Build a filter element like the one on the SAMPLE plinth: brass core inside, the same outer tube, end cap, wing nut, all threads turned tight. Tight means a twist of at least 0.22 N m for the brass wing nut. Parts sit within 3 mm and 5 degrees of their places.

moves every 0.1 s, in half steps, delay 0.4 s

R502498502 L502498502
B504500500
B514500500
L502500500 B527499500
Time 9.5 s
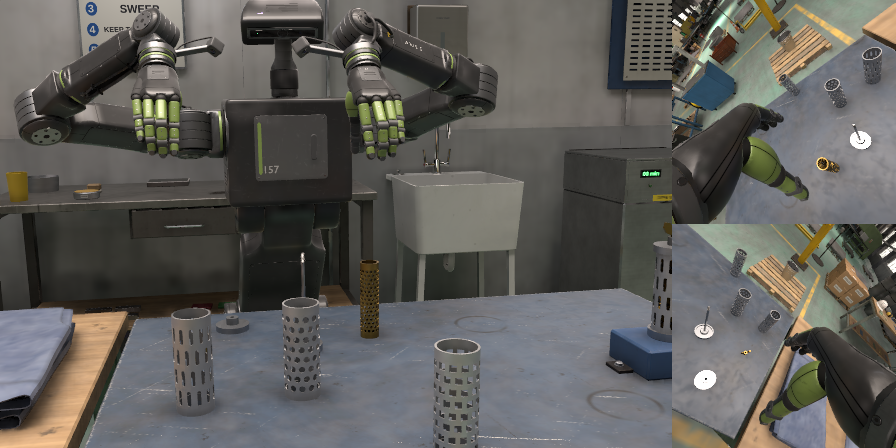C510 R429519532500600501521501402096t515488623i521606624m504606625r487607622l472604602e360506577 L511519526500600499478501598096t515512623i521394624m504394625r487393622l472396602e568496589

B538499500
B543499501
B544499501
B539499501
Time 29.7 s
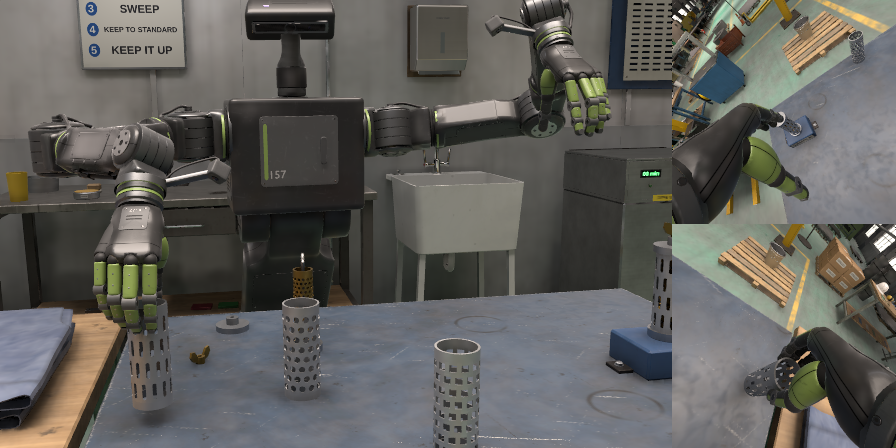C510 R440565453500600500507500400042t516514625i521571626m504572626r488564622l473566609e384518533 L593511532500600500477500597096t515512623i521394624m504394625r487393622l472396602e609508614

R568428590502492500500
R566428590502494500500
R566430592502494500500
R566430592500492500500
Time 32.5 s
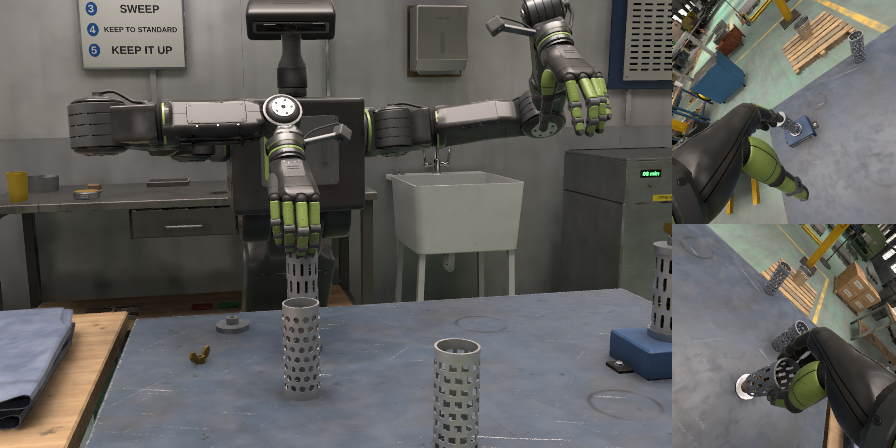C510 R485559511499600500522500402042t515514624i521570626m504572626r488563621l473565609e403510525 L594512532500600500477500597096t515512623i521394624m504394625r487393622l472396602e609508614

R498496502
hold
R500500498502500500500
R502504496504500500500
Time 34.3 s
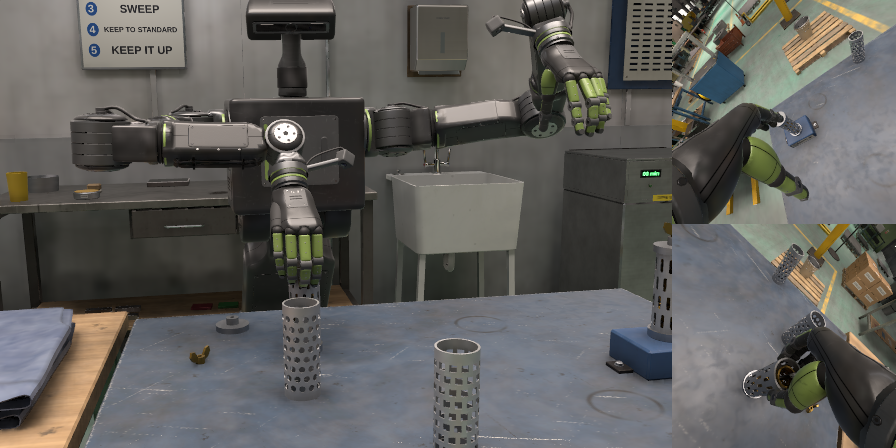C510 R486569509499600506522506403042t515514624i521570626m504572626r488563621l473565609e404516525 L594512532500600500477500597096t515512623i521394624m504394625r487393622l472396602e609508614

hold
hold
hold
hold
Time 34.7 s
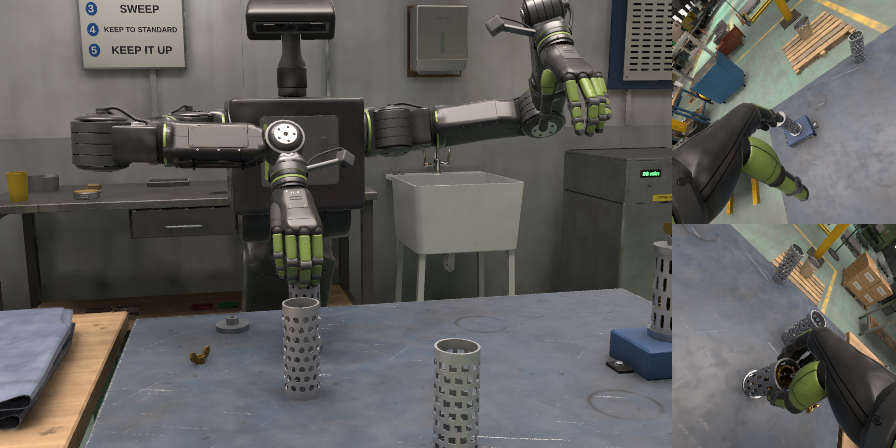C510 R486569509499600506522506403042t515514624i521570625m504572626r488563621l473565609e404516525 L594512532500600500477500597096t515512623i521394624m504394625r487393622l472396602e609508614

R496498500
R498498498
R498498496
R498498496
R498498496
R500498496
R500500498
R498502500
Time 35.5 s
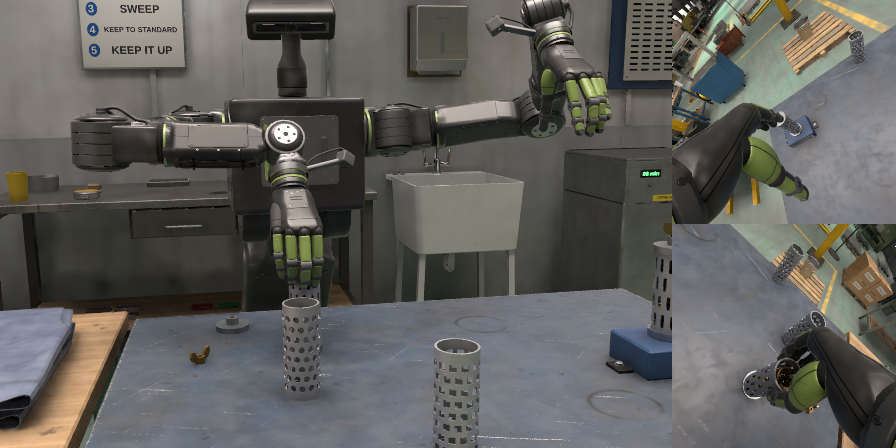C510 R486569509499600506522506403042t515514624i521570625m504572626r488563621l473565609e404516525 L594512532500600500477500597096t515512623i521394624m504394625r487393622l472396602e609508614

R496502506496500500500
R495502510494500498500
R495502512492500498500
R495502514490500497500
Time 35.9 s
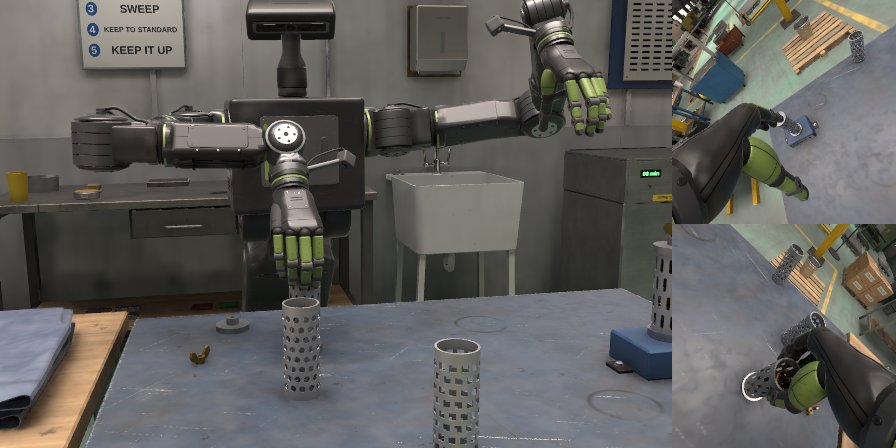C510 R486569508499600506522506403042t515514624i521570625m504572626r488563621l473565609e404516525 L594512532500600500477500597096t515512623i521394624m504394625r487393622l472396602e609508614

hold
R498500506
hold
hold
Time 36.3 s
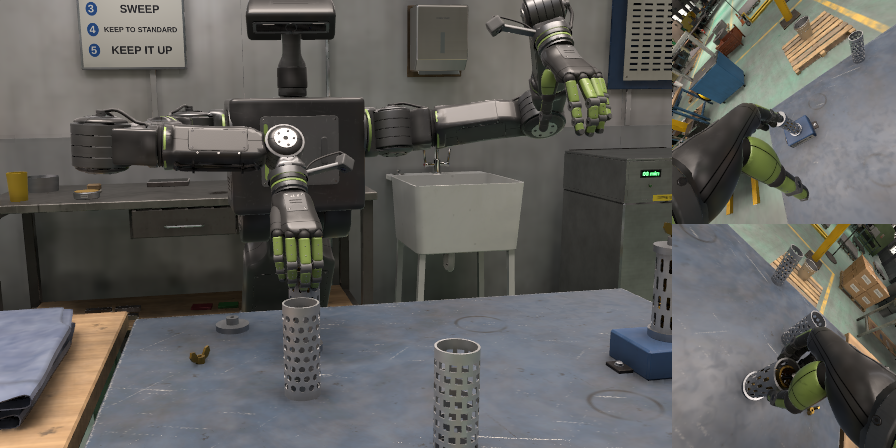C510 R486570509499600503522503402042t515514624i521570625m504572626r488563621l473565609e404517525 L594512532500600500477500597096t515512623i521394624m504394625r487393622l472396602e609508614

Rt502526495
Rt501513499i499492499m500495499r500499500
Rt500499500i500501500m500501500r500501500
Rt500498500i500502500m500502500r500503500l500503500
Rt500496500i500504500m500504500r500505500l500505500
Rt500491499i500514499m500513499r500518500l499517500
Rt500485499i500523499m500521499r500527500l498526498
Rt500491500i500518500m500516500r500523500l499522498
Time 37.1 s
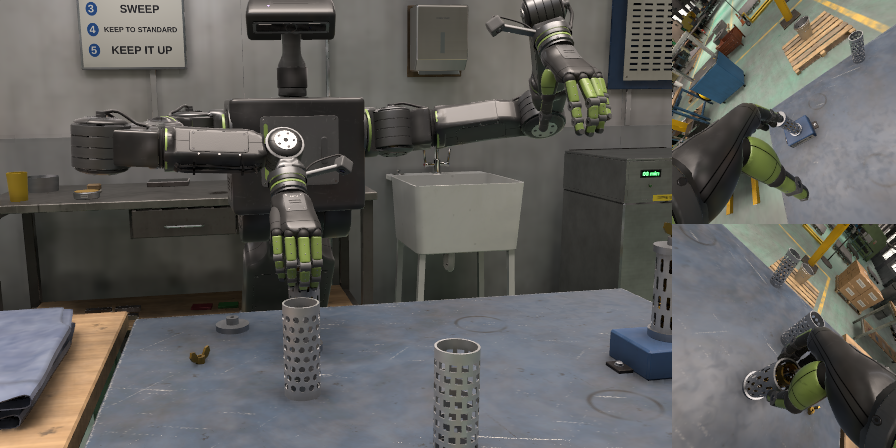C510 R486570510500600500522500402044t515513624i521571626m504572626r488563621l473565609e404517525 L594512532500600500477500597096t515512623i521394624m504394625r487393622l472396602e609508614

Ri500508500r500513500l501512498
Rm500501500
Rt500501500
Rt500501500
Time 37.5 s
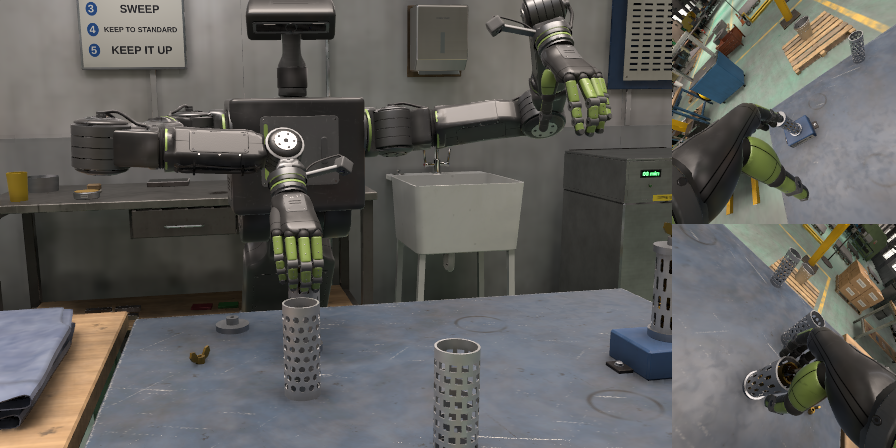C510 R486571510500600500522500402067t515503624i521585625m504586625r487580622l471583610e404517525 L594512532500600500477500597096t515512623i521394624m504394625r487393622l472396602e609508614

hold
R496490502500502500500
R496476502500504500500
R498450502500506500500
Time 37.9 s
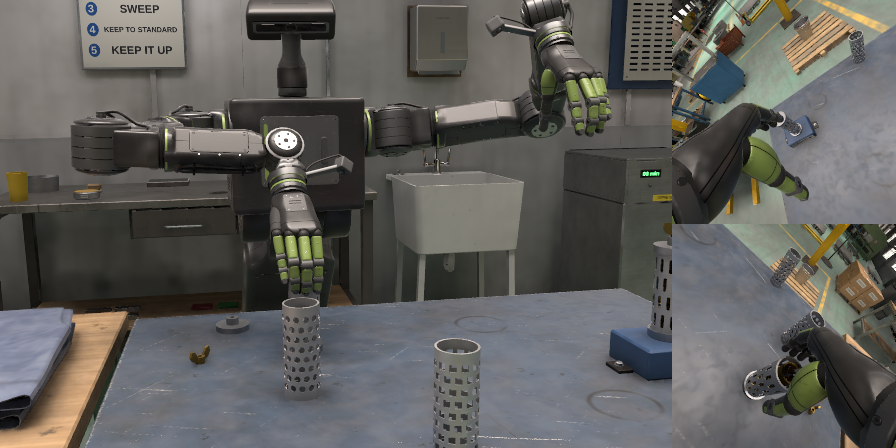C510 R486571510500600500522500402078t515500624i521593625m504593625r487593622l473593608e404517525 L594512532500600500477500597096t515512623i521394624m504394625r487393622l472396602e609508614

R498420502500512500500
R487416511500524500500
R470434524500540500500e514454501
R454484537500552500500e514450505
R441542548500558500500e516448507
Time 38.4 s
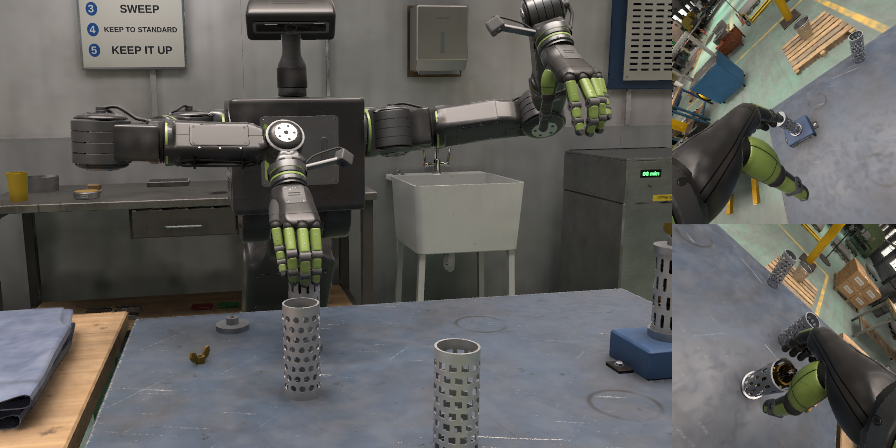C510 R485565510500600500519500402078t515500624i521593625m504593625r487593622l473593608e404514525 L593512532500600500477500597096t515512623i521394624m504394625r487393622l472396602e609508614

R431578554500562502500e522456505
R428586556502564502500e534458504
R428588556502564500500e538476500
R431586554500564500500e538498494
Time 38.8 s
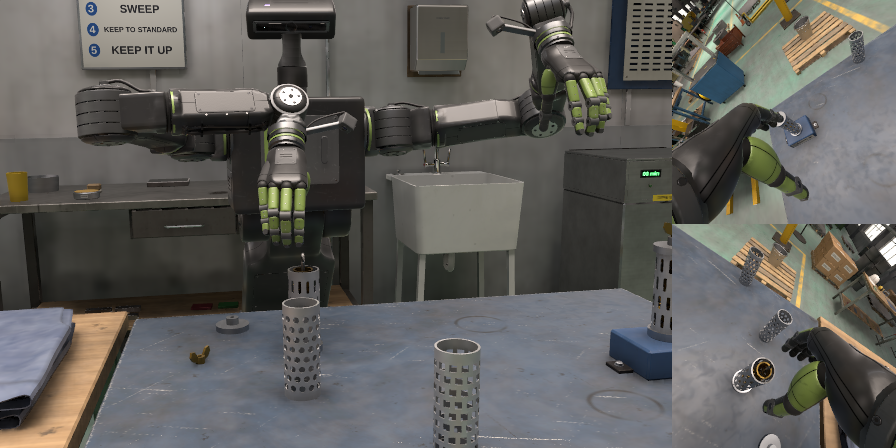C510 R480553515501600500492500400078t515500624i521593625m504593625r487593622l473593608e407504525 L594512532500600500477500597096t515512623i521394624m504394625r487393622l472396602e609508614

R433582552502560500500e533522492
R439574548502554500500
R451558539500542500500
R466538526500528502500
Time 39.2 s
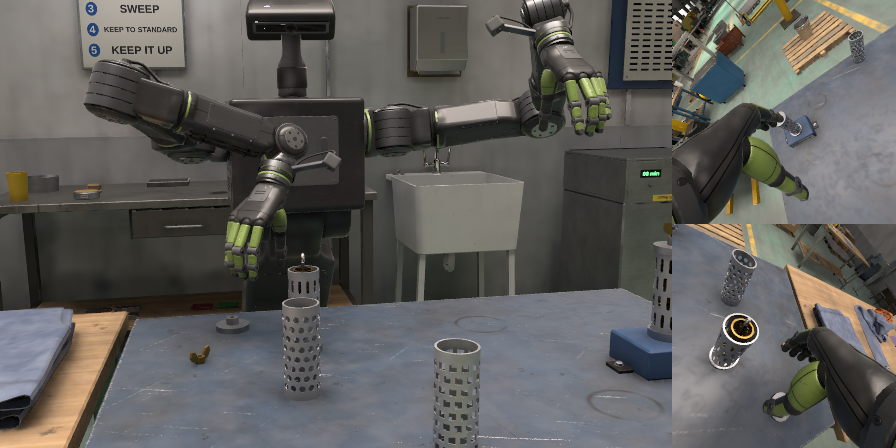C510 R466571526501600500449500414078t515500624i521593625m504593625r487593622l473593608e413496526 L594511532500600500477500597096t515512623i521394624m504394625r487393622l472396602e609508614

R481520515502516500500
hold
R498500502500500500500
hold
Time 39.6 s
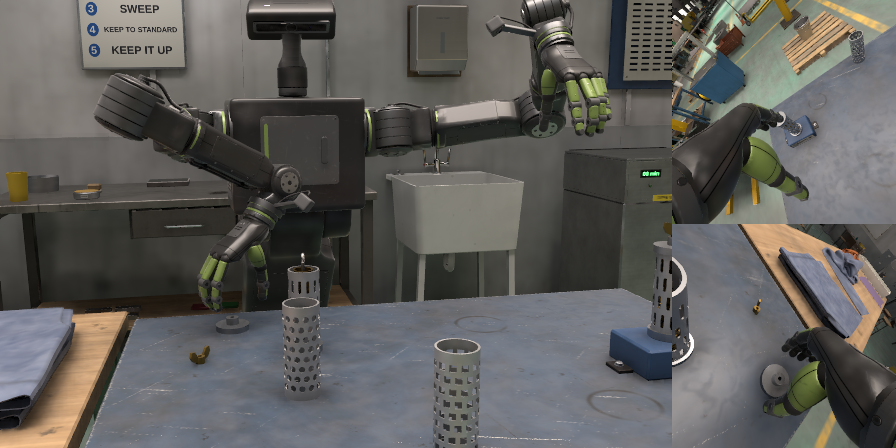C510 R454587536500600499420500440078t515500624i521593625m504593625r487593622l473593608e416503524 L594512532500600500477500597096t515512623i521394624m504394625r487393622l472396602e609508614

hold
R498500500
R498502498
R498506498
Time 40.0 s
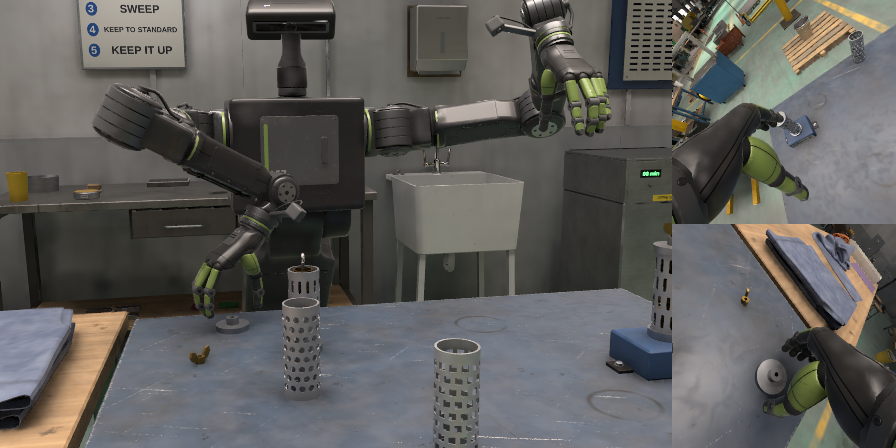C510 R452589538500600500416500446078t515500624i521593625m504593625r487593622l473593608e416506523 L594512532500600500477500597096t515512623i521394624m504394625r487393622l472396602e609508614

R500506498
R500506498
R498508500
R498510500
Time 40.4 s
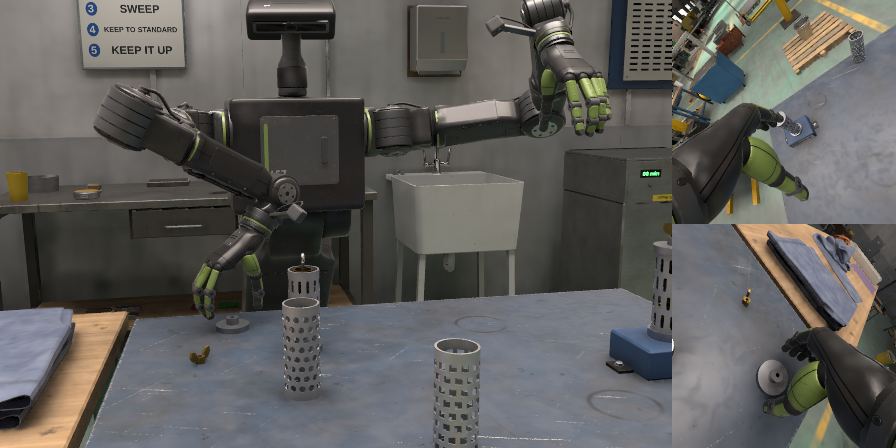C510 R452590537500600500416500446078t515500624i521593625m504593625r487593622l473593608e416506523 L594512532500600500477500597096t515512623i521394624m504394625r487393622l472396602e609508614

R498510502
R498508502
R498508502
R498510502
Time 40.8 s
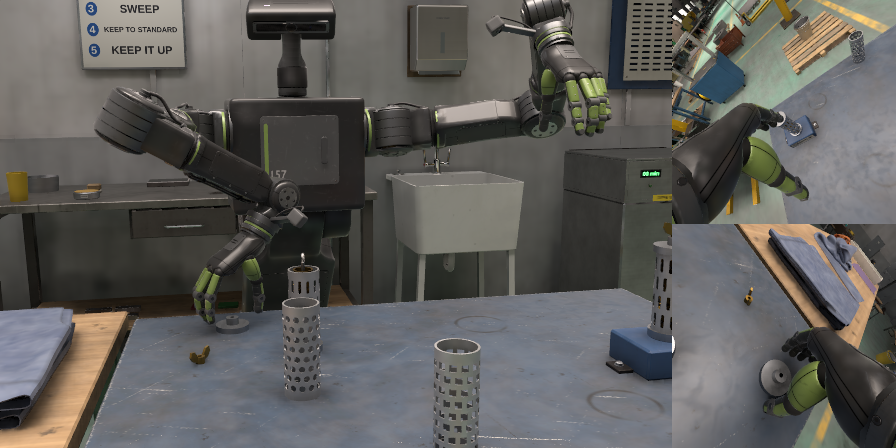C510 R452592537500600500416500446078t515500624i521593625m504593625r487593622l473593608e416507523 L594512532500600500477500597096t515512623i521394624m504394625r487393622l472396602e609508614

R498510500
R498508500
R498508502
R498510502
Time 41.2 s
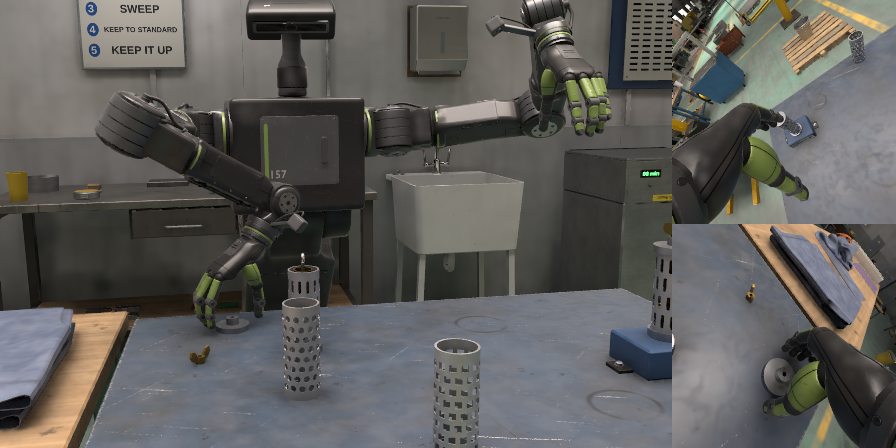C510 R452594537500600500416500446078t515500624i521593625m504593625r487593622l473593608e417509523 L594512532500600500477500597096t515512623i521394624m504394625r487393622l472396602e609508614

R498510502
R498498502
hold
hold
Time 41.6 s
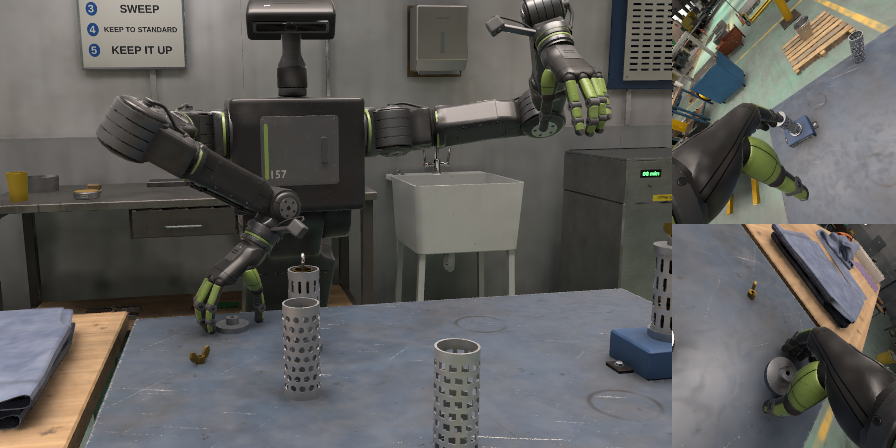C510 R452596537500600500416500446078t515500624i521593625m504593625r487593622l473593608e418510523 L594512532500600500477500597096t515512623i521394624m504394625r487393622l472396602e609508614

hold
hold
hold
Rt500504500i500497500m500496500r500497500l500496501
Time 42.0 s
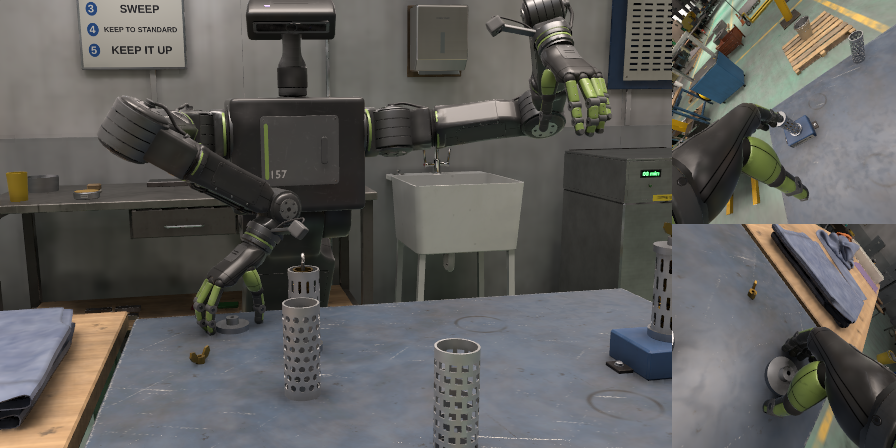C510 R452597537500600500416499446078t515500624i521593625m504593625r487593622l473593608e418511523 L594512532500600500477500597096t515512623i521394624m504394625r487393622l472396602e609508614

Rt500506500i500495500m500495500r500496500l500495501
Rt500506500i500495500m500495500r500496500l500494501
Rt500506500i500495500m500495500r500496500l499499500
Rt500505500i500495500m500495500r500496500l499501499
Rt500505500i500495500m500495500r500496500l499503498
Rt500505500i500495500m500495500r500495500l499503498
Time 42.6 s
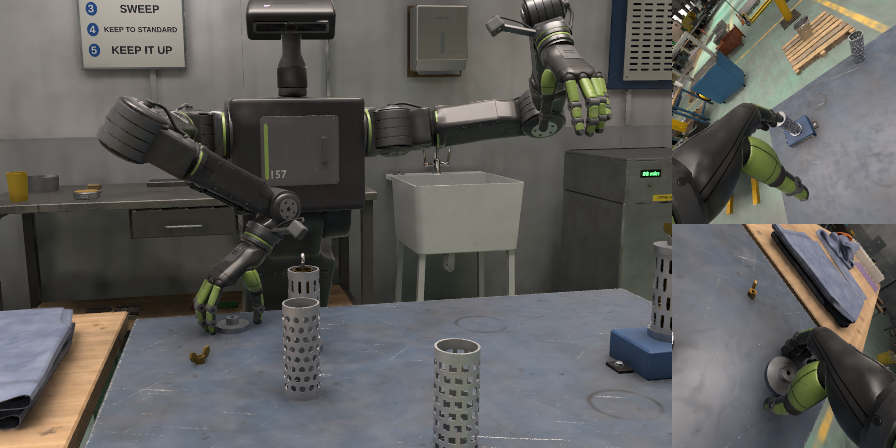C510 R452597537500600500416500446070t515504624i521589625m504590625r487590622l473586610e418511523 L594512532500600500477500597096t515512623i521394624m504394625r487393622l472396602e609508614

Rt500505500i500495500m500495500r500495500l499504498
Rt500504500i500495500m500495500r500495500l499508498
Rt500499500i500495500m500501500r500495500
Rt500501500i500499500m500499500r500494500
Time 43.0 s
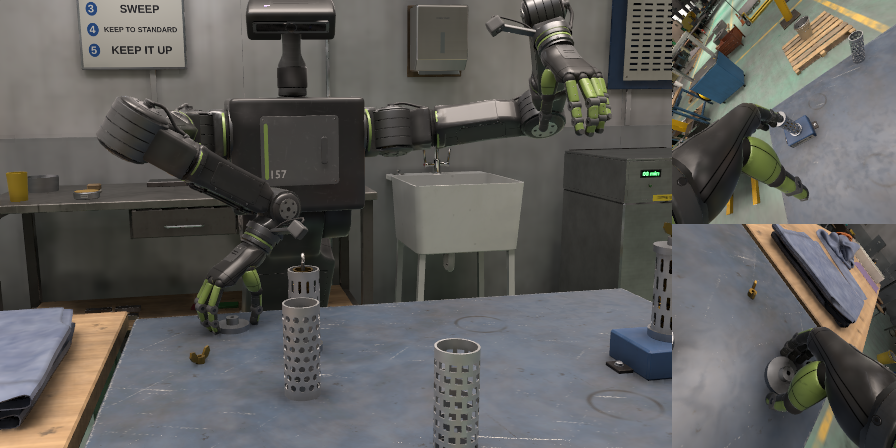C510 R452597537500600500416500446059t515510624i521583625m504584625r487586622l473582611e418511523 L594512532500600500477500597096t515512623i521394624m504394625r487393622l472396602e609508614

Rt500508500i500498500m500498500
Rt501514499i500496500m500497500
Rt501516498i499493499m500496499
Rt500514498
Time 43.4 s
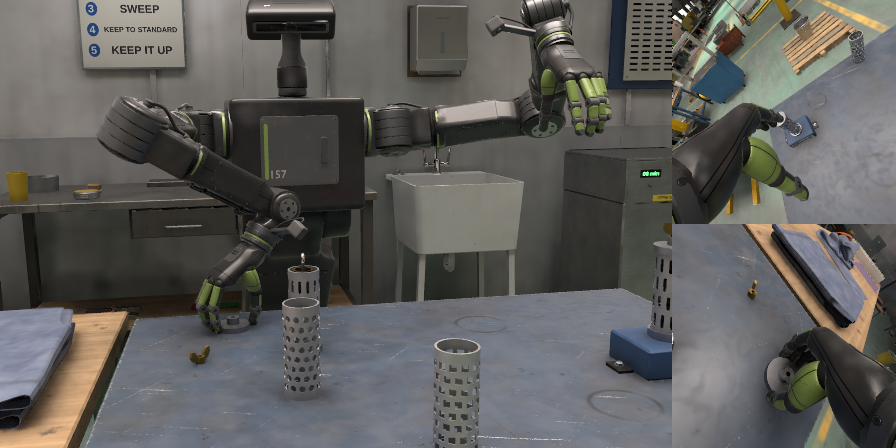C510 R452597537500600500416500446054t515512624i521579626m504582625r488579622l472589609e418511523 L594512532500600500477500597096t515512623i521394624m504394625r487393622l472396602e609508614

Rt500514498i499491499m500494499r500497499
Ri500491499
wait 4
R498500502
hold
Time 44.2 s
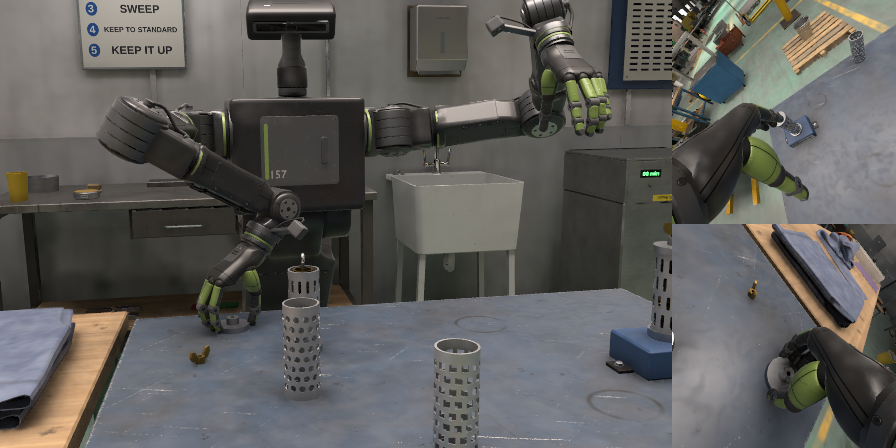C510 R452597537500600500416500446050t516515624i521579625m503582625r487575621l472590609e418511523 L594512532500600500477500597096t515512623i521394624m504394625r487393622l472396602e609508614

hold
R498488502500498500500
R498472502500494500500
R500446498500488500500
R504422494500482500500
R515406487500470500500
R527398478500460500500
R542402467498450500500
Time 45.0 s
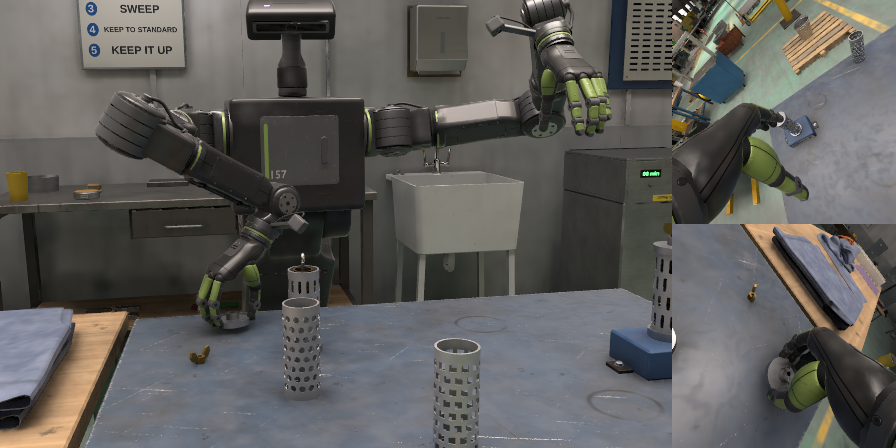C510 R452593537500600500418500443050t515515624i521579625m503582625r487574621l472590609e417509523 L594512532500600500477500597096t515512623i521394624m504394625r487393622l472396602e609508614

R553412459500442500500
R563424450500438500500
R570434444500434500500e483466519
R574438440498432500500
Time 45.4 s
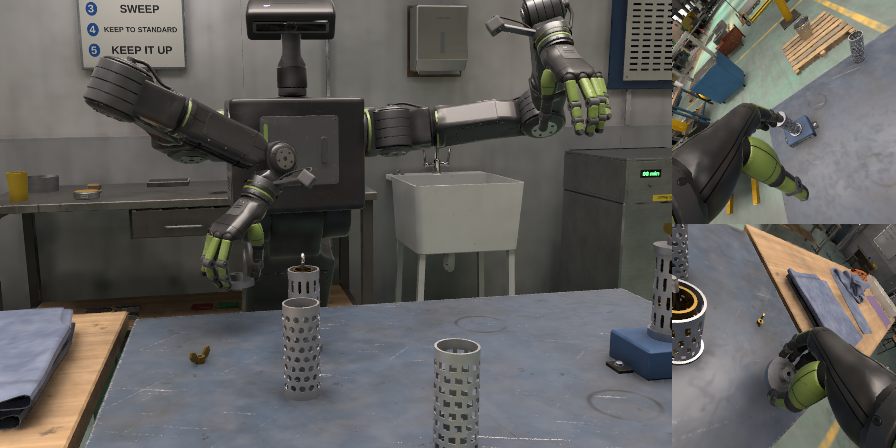C510 R457573533500600500434500425050t515515624i521579625m503582625r487574621l472590609e412495526 L593511532500600500477500597096t515512623i521394624m504394625r487393622l472396602e609508614

R574442442498432500500
R563466450500438500500
R549490459500446498500
R528512476498464498500
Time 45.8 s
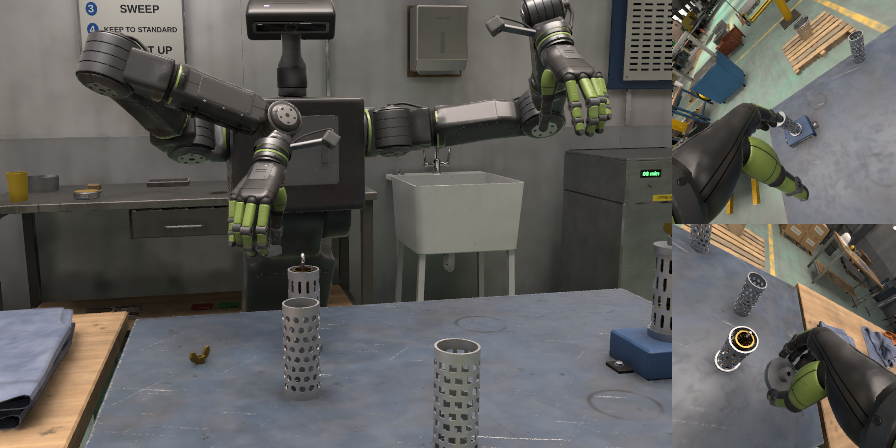C510 R472557521500600500475500403050t515515624i521579625m503582625r487574621l472590609e408485531 L594512532500600500477500597096t515512623i521394624m504394625r487393622l472396602e609508614

R510520493498484498500
R500516502500494498500
hold
hold
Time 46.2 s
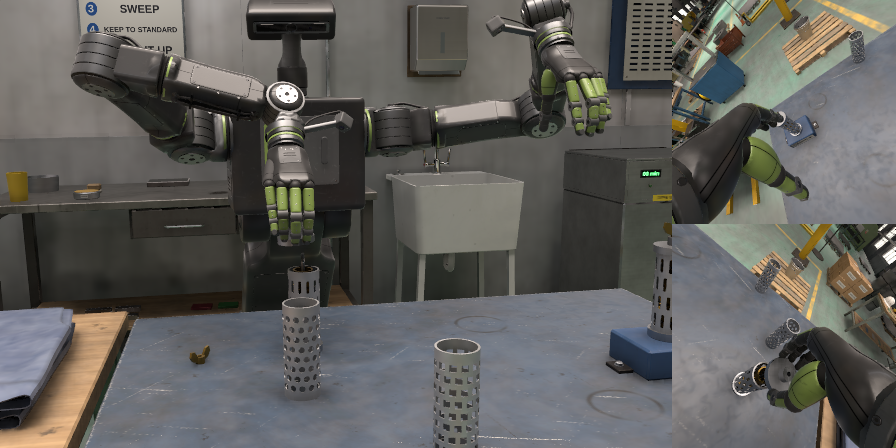C510 R484552511499600500518500402050t515515624i521579625m503582625r487574621l472590609e405485531 L594512532500600500477500597096t515512623i521394624m504394625r487393622l472396602e609508614

R498500502
hold
hold
R504500502
